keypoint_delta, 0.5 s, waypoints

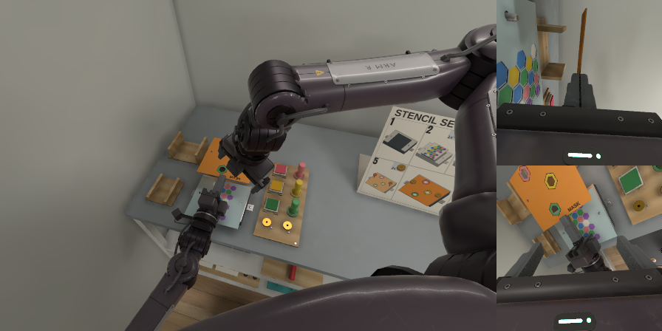R -24 461 336, -23 93 28, 68 35 -64, 110. L -83 593 403, 26 0 96, 0 -100 0, 0. Base. Head -18 52. Camera 1553, 0 79 61, 100 0 0

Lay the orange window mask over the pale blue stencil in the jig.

R499500499500500501500500501 L465527390502503500502494500 B500500500
